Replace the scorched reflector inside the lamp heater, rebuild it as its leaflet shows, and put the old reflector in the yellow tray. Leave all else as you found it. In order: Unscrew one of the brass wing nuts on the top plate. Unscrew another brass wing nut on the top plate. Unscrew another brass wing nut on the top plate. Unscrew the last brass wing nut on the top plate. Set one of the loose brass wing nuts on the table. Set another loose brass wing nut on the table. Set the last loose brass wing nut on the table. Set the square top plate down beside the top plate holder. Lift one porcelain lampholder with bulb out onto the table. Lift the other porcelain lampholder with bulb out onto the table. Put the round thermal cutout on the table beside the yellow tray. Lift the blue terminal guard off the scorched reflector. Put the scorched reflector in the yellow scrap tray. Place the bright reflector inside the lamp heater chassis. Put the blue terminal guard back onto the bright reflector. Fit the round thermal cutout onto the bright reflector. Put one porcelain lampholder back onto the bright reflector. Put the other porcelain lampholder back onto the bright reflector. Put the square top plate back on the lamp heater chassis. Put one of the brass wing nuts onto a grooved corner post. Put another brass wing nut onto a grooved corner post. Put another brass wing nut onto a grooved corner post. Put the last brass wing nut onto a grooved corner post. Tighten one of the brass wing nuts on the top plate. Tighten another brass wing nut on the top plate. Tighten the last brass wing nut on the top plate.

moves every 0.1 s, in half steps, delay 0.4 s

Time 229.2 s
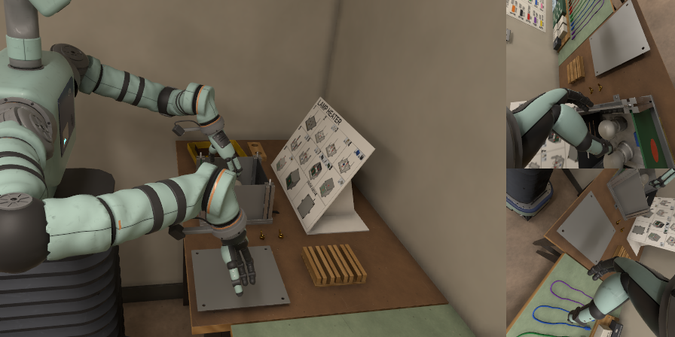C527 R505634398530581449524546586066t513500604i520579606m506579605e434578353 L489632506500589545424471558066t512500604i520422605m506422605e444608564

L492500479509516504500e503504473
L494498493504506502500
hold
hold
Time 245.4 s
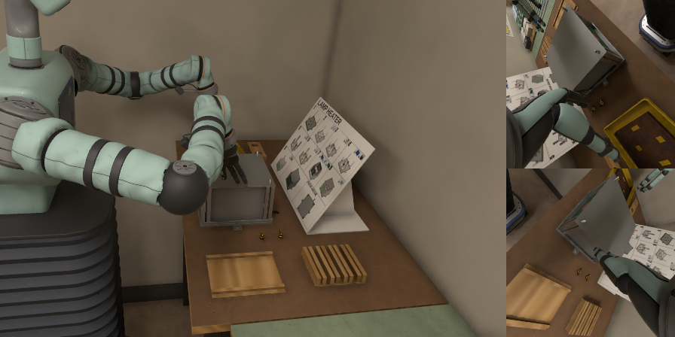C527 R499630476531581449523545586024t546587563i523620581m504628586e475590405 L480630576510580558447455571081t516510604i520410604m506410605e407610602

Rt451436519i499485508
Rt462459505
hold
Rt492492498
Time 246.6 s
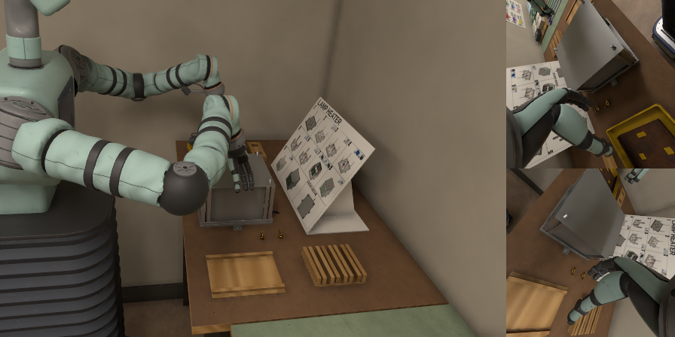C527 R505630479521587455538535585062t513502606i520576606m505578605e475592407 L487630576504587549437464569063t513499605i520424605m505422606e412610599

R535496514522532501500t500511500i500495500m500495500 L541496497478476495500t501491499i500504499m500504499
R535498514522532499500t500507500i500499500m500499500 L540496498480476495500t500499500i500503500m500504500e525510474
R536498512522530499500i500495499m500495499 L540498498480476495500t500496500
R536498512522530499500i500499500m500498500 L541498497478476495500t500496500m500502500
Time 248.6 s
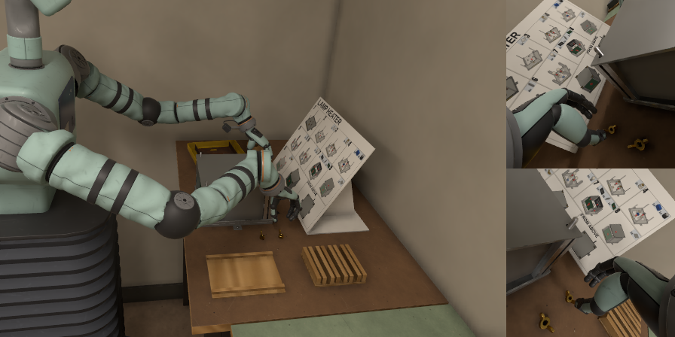C527 R532659491499600500591501542030t513518604i520560605m505561605e470612418 L516659574499600500406499533030t512482604i520439605m505440605e423624582

R499544497500494500500t500502500 L496544500500516500500t500498500i500502500m500503500
R498538499500496500500t500503500m500499500 L496538498501512498500t500497500m500501500
R496530498t500508498i500495499m500496499 L496530498t500493499i500503500m500503499
R497522497t500501500i500499500m500499500 L496520498t500501500i500501500m500501500
R497510497t500506499i500497500m500497500 L496510498t500496499i500503499m500504499
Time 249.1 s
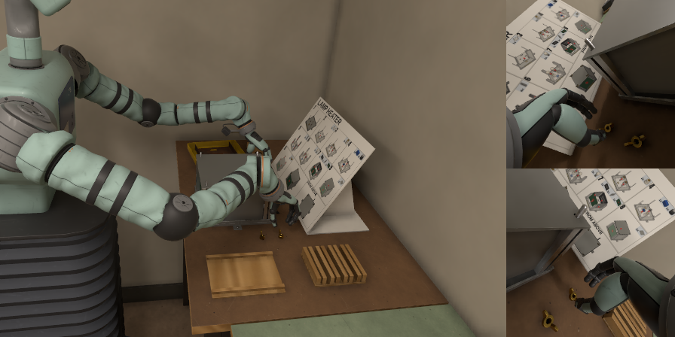C527 R532664491499600500590501544029t513519604i520560605m505560605e469614419 L516664574499600500408499539028t513481604i520440605m505440605e423625580

R496502498t500497501i500501501m500500501 L498502499t500502501i500500501m500499501
Li500500501
R498498499i500501500 Lt500502501
Rt500501500i500497500m500497500 Lt500499500i500503500m500503500
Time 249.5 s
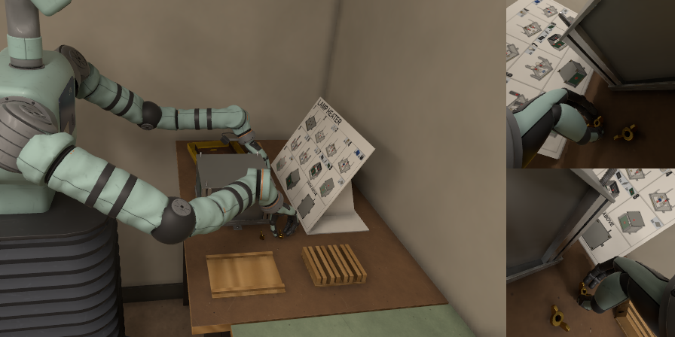C527 R532671491499600500589501545019t513525604i520556605m505557604e468617420 L516671574500600500410500544020t513476604i520443605m505443605e423626579

Rt500505500i500495500m500495500 Lt500495500i500507500m500505500
Rm500495500 Lm500506500
Rt500504500i500494500m500495500 Lt500496500i500507499m500505500
Rt500504500i500494500m500495500 L496498498t500496500i500508499m500506500
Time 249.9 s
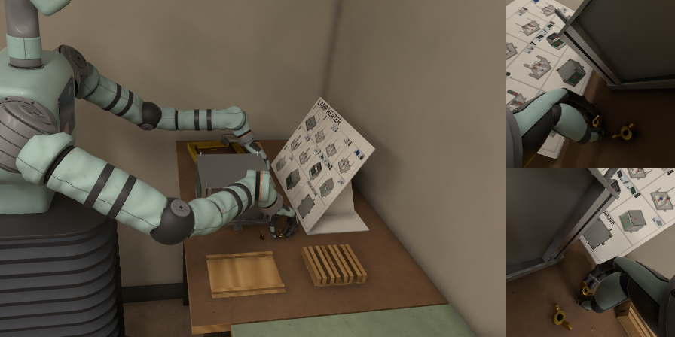C527 R532672491499600500589501545021t513523604i520556605m505557605e468618420 L516672574500600500410500543022t513478604i520444606m505443605e423626578

Rt500504500i500494500m500495500 Lt500496500m500506500
Rt500502500i500493499m500494500 Lt500501500m500506500
Rt500502499i499497499m500498499 Lt500495498i499502499m500502498
Rt500509497i499495498m500497498 Lt501488496i499503498m500503497
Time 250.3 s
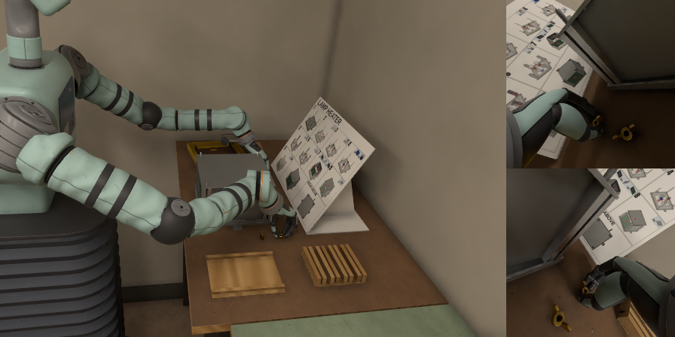C527 R532672491499600500589501545012t513527604i520552606m505552605e468617420 L516672574500600500410500543012t513474604i520450606m505449606e423626578

Rt501515495i498494498m499495497 Lt502482494i498505498m499504497
Rt502517494i498493497m499494497 Lt502484495i499505498
Ri498492497m499493497 Li498507497m499507497
Lt502487496
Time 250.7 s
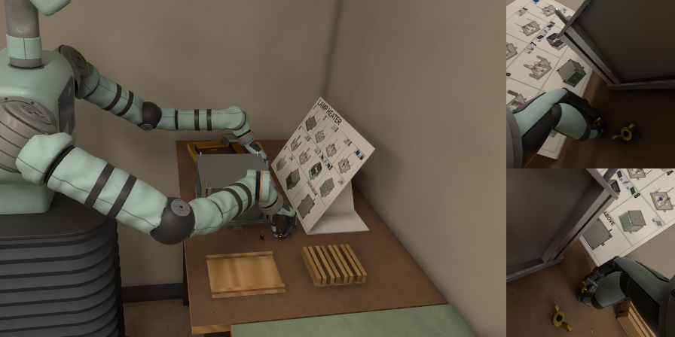C527 R532672491499600500589501545008t513527605i521547606m505548606e468617420 L516672574500600500410500543008t513475605i520455605m506453606e423626578

hold
hold
R499496497 L499494497
R499492497 L499490497
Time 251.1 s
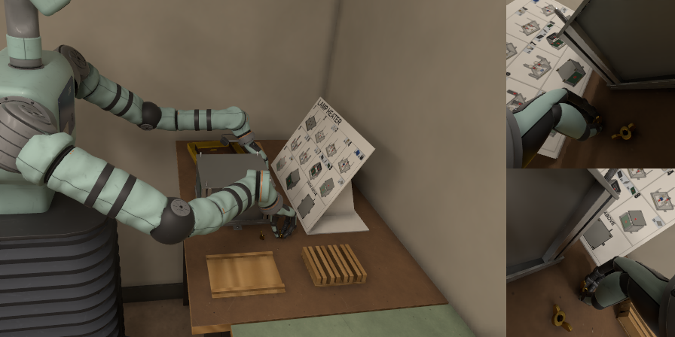C527 R532672491499600500589501545005t513530604i520548606m505548605e468617420 L516672574500600500410500543005t513470604i520453605m505451605e423627578

R498484499 L498482499
R496474498t501510497i499493498m501496498 L496468498
R496458498 L496440498
R497442497 L496414498
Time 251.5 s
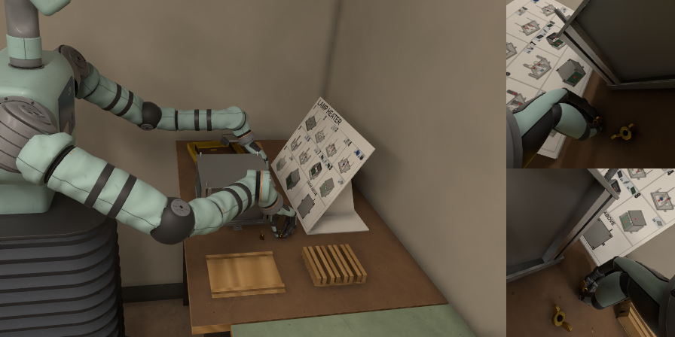C527 R532672491499600500589501545005t513530604i520548606m504548605e468617420 L516672574500600500410500543006t513471604i519454605m505452605e423626578

R498426499 L497400497
R498416499e519460493 L499396497
R498412499t502512496m499495497 L498398499
R498410499t502513496i498493497m499494497 L498400495501498503500t500487495
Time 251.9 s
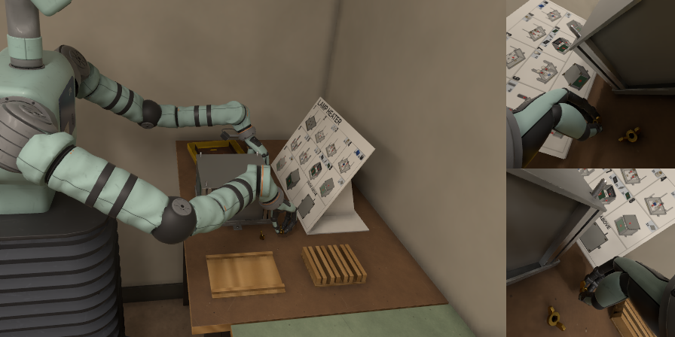C527 R532665491499600500589501545006t513529604i520548606m506548605e469615418 L516662574500600500410500543006t513471604i519454605m505452605e423623582

R497410503499500502500t502515495i498492497 L497416477500490509500
R494416508498502504500 L498438462502480514500
R486436527495504511500 L499464453503474517500
R478458549491506520500 L499484449503472517500e531486475
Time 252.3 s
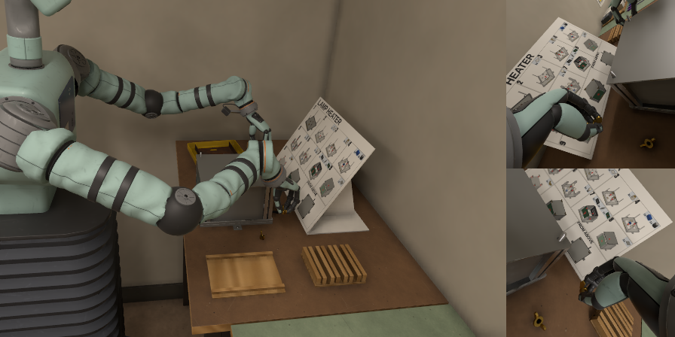C527 R532650491500600500589501545006t513529604i520548606m506548605e472608416 L516643574500600501410500543005t513471604i519454605m505452605e425617585

R474476563489506524500 L499492449505470518500
R473488565489506524500 L498496451505470518500
R475500555491506520500 L497500453503472517500
R480510539494506513500 L496506456504474515500
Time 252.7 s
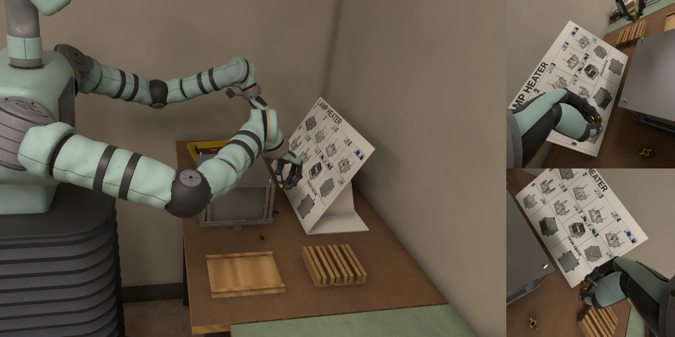C527 R530632495493600497590507543005t513530604i520548606m505548605e476597424 L515629566489599502405489528005t512471604i519454605m505452605e432609584

R486518520497504507500 L497518468502484510500
R494520504 L498526484
R498512499 L498520495
R498504499 L496506498500500500500
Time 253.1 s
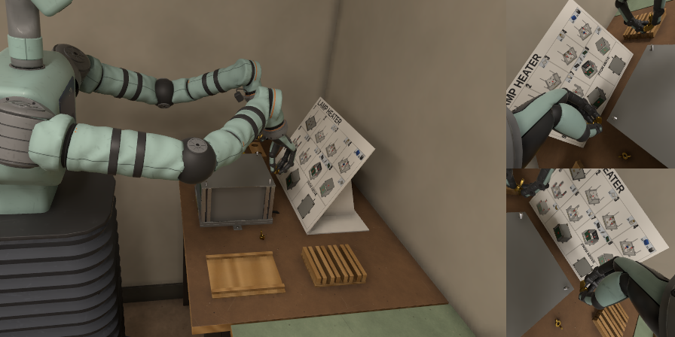C527 R525631507478597491589524538005t513530604i520548606m505548605e475592438 L515630557477597501403477509005t512471604i519454605m505452605e437607579

R496500498i498491497
hold
hold
hold
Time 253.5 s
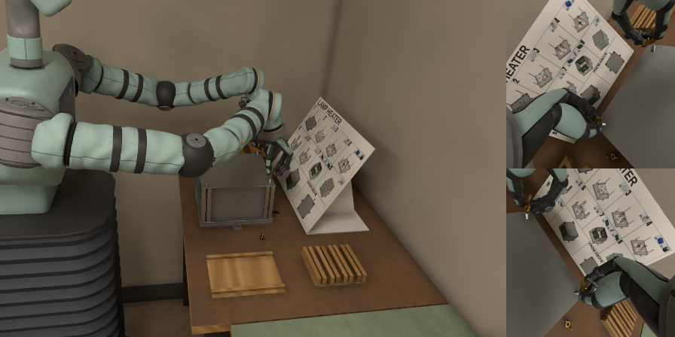C527 R523635510474596489589528536005t513530604i520548606m505548605e474593443 L515635553473596500404473502005t512471604i519454605m505452605e438608576

hold
hold
R497498497
hold
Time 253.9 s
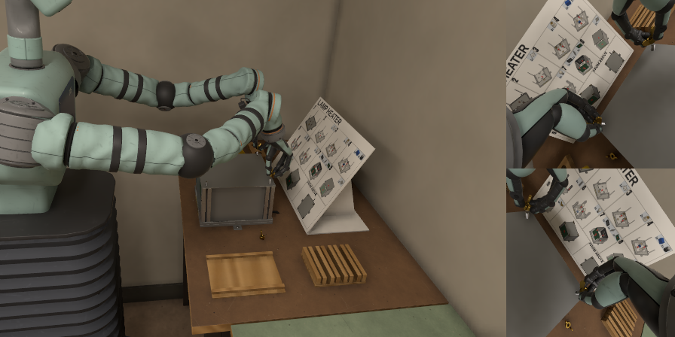C527 R523635510474596490589528536005t513530604i521548606m505548605e474593443 L515635553473596500404473501005t512471604i519454605m505452605e438608576

R497496497
hold
Rt503514495i497490496
R497500497 L499502497
R496506498 L502508495
R498508499 L502510495
R499506497 L500506496
L497502497
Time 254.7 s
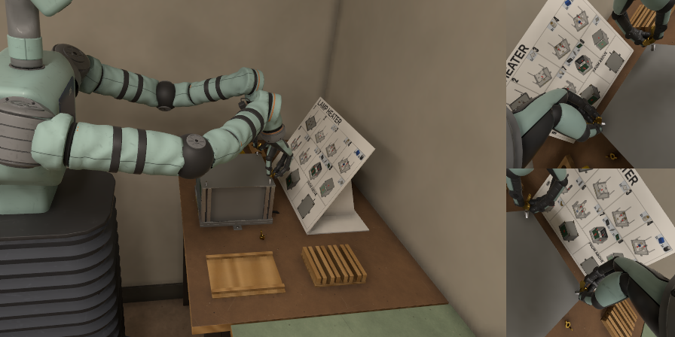C527 R523635510474596490589528536005t513530604i520548606m505548605e474594443 L515635553473596500404473501005t512471604i519454605m505452605e438608576

R495498498 L495498498
R493498497501500498500 L494498499501500498500
R494498495502500496500 L492498499500500496500
R494496495505500489500 L492498499500500489500
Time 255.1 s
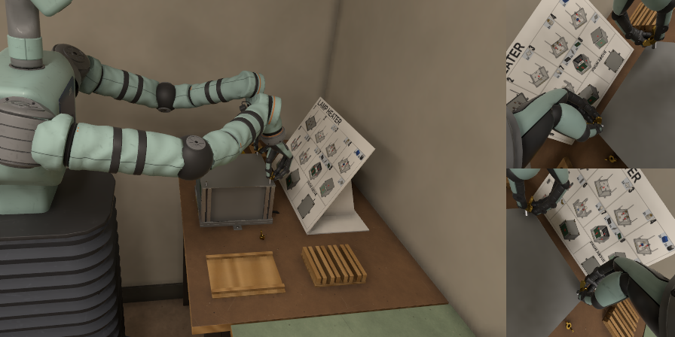C527 R524637510474596490589528536005t513530604i519548606m505548605e474594443 L516637552472596500404472501005t512471604i519454605m505452605e438609576

R491496496508500482500 L492496499500500480500
R492496494508500477500 L492496499500500476500
R492498494508500477500 L493498497500500476500
R493500497508500482500 L493500497498500479500
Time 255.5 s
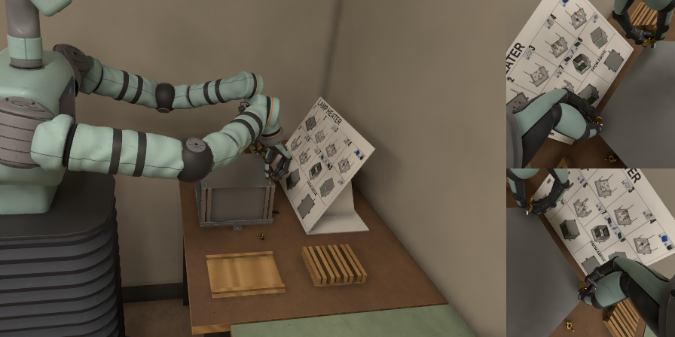C527 R523638510476596490589526536005t513530604i519548606m505548605e474595441 L515638552474597500403474501005t512471604i519454605m505452605e437610577

R495504498506500487500t501514495m500495498 L495502498499500487500
R496504498 L496504498499500493500
R497504497501498498500 L499504497
R499502497
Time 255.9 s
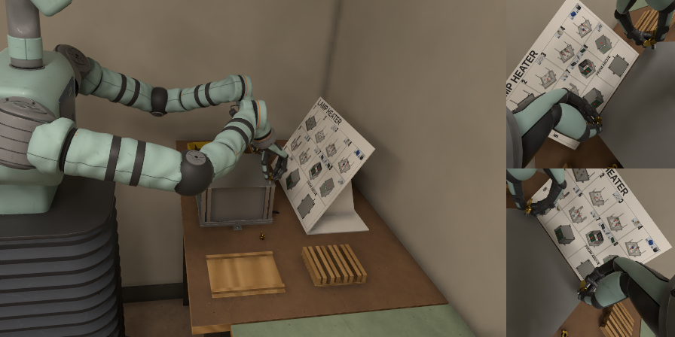C527 R522637509491600496592509537005t514530604i519548606m505548605e475599434 L514638552490600501400490501005t512471604i519454605m505452605e431615581

hold
hold
hold
Rt501507498i499495498m500497499 Lt501493498i500503499m500503498
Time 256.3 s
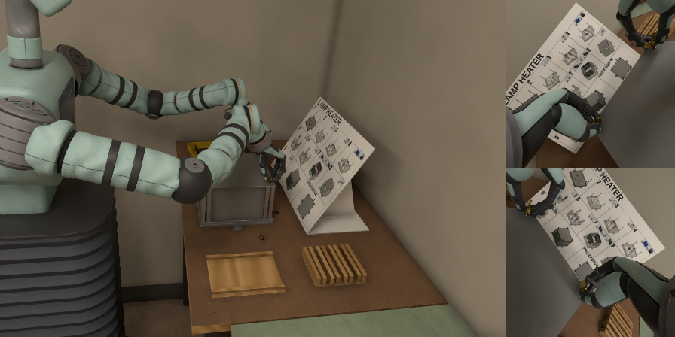C527 R522639509497600499592503538005t513530604i519548606m505548605e474601431 L514639552497600500400497501005t512471604i519454605m505452605e428618582

R497496497t500501500i500499500m500499500 Lt501500500i500500501m500501500
R497494497t500499500i500501500m500501500 L499494497t500501500i500499500m500499500
R497492497t500498500i500502500m500502500 L499490497t500501500i500498500m500498500
R497484492t500498500i499502500m500503500 L496478500t500501500i500497500m500497500
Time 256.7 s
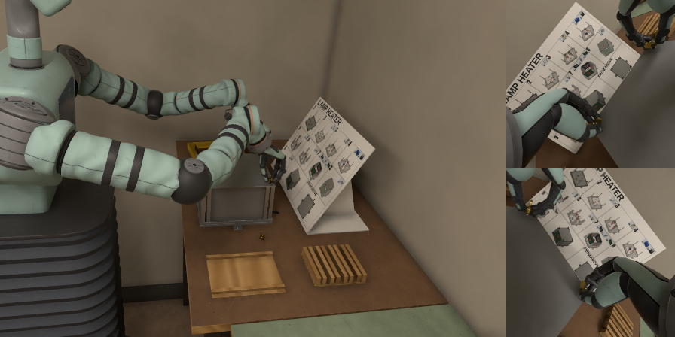C527 R522639509497600499592503538005t513530604i519548606m505548605e474601431 L514639552497600500400497501005t511471604i519455605m505452605e428618582

R496476485t500498500i499503500m500503500 L490468508501504498500t500502500i500497500m500497500
R492472464t500492500i500510499m500509500e505488465 L478470530501516498500t500508500i500489500m500491500
R488474444501498498500t500491500i500511499m500510500e504492443 L465478552501526498500t501508500i500489500m500491500
R485490432501496498500t500493500i501508499e499504429 L460486563501530498500i500490500
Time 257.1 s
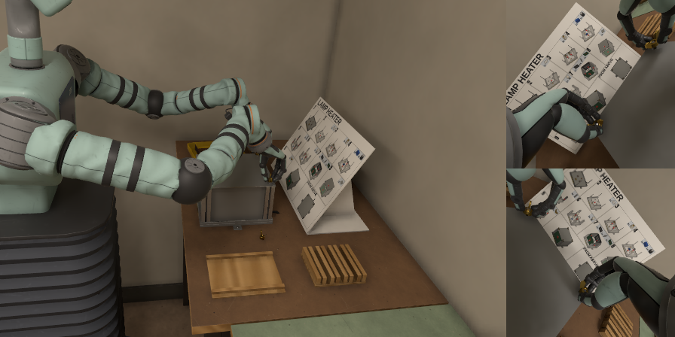C527 R522638509497600499592503538010t513527605i520550606m505550605e474601431 L514638552497600500400497501009t511473604i520453605m505450605e428617582

R486510428501496498500 L460494563501530498500m501496500
R489534436500496500500i501500500 L467526553498526499500e461518519
R492554450 L476558538498518499500e464534501
R495572472500498500500 L486578520500510500500e474540488
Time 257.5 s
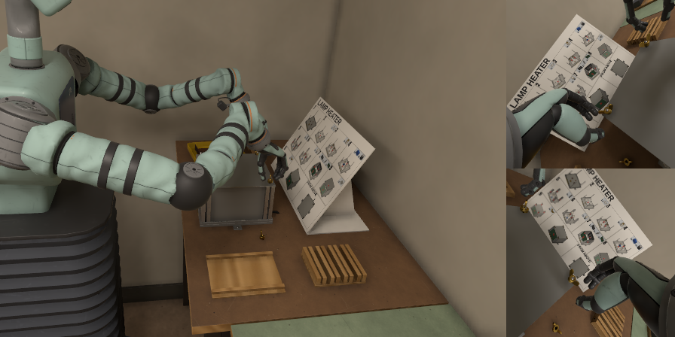C527 R521633500499600499592501539026t513520605i519560605m505558606e475599423 L509633561499600501401499515025t512480604i520443605m505442605e424615588

R498578490 L495586506
R497572497 L498578499
R498558499 L499564497
R498534499 L497536497
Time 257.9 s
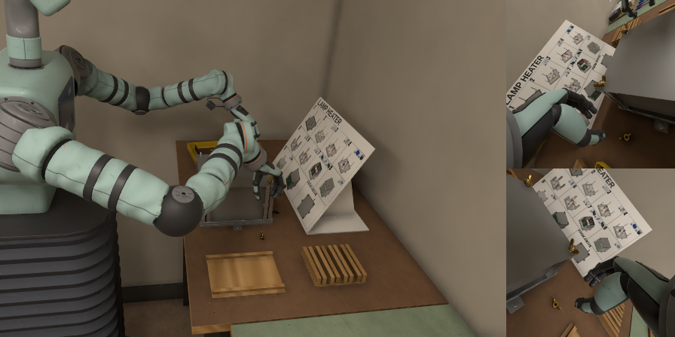C527 R519643488499600500591501541030t513518605i520561605m505561606e473604409 L503642571500600500405500532030t512482604i520440605m505439605e414619593

R496512498 L497512497
hold
hold
hold
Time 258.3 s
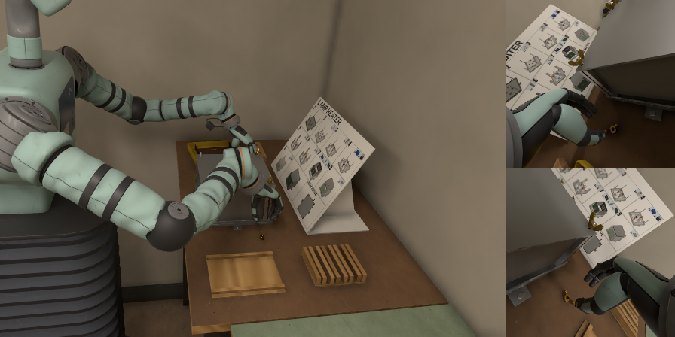C527 R519658488499600499591501542030t513518605i520561605m505561606e469612409 L503658572499600500406499533030t512482604i520440605m506439605e411627589

hold
hold
R500496500
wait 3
R496520498t500502500i500499500m500499500 L498518499500502500500t500499500
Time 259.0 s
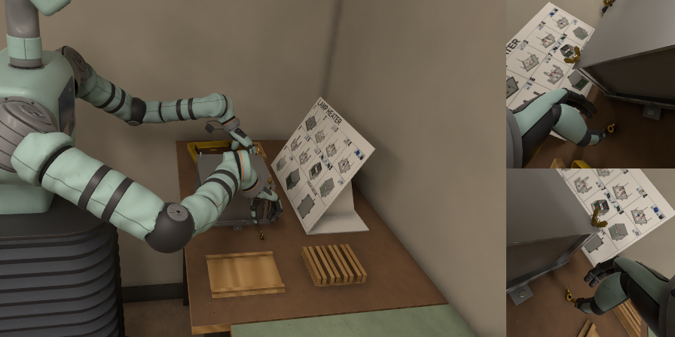C527 R519659488500600500591501542030t513518605i520561605m505561606e469613409 L503659572500600500406499533030t512482604i520440605m506439605e410628589

R496542498t500506499i499497500m500497499 L498540499500506500500t501495500i500502500m500502500
R498546499t500503500i500498500m500497500 L498544499t500498500
R498540499t500504499m500498499 L498538499500504500500t500498500i500501500
R498530499t501508498i500496499m500496499 L498530499t501493499i500504500m500504499
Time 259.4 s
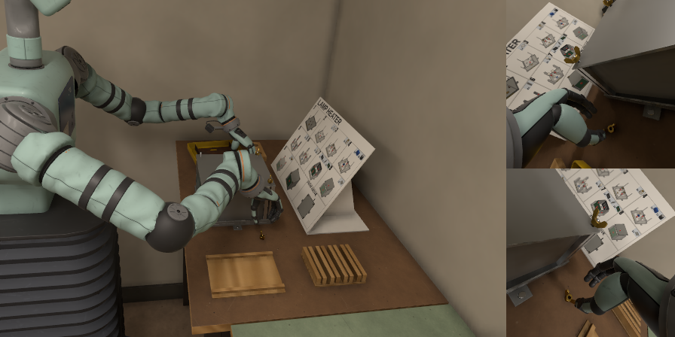C527 R519659488500600500591500542030t513518605i520561605m505561606e469613409 L503660572500600500406500533030t512482604i520440605m506439605e410628589

R496522498t500501500i500498500m500499500 L497520497t500499500i501500500m500501500
R497510497t500505499i499496499m500497499 L497510497t500495499i500503499m500503499
R499502497t499495501i500501500m500501500 Lt500503500i501500500m500500501
Rm500501501 L498498499t500503501i500500501
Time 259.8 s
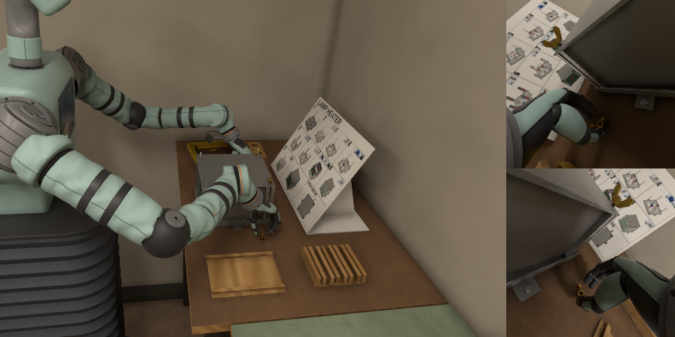C527 R519669488499600499591501542023t513523604i520559605m505558605e467618411 L503669572499600500407499536025t513479604i520441605m506441605e410630586

Li500499501
Rt500497501i500502501
R498498499t500504500i500497500m500495500 Lt500495500i500505500m500505500
Ri500496500 Lt500494500i500506500
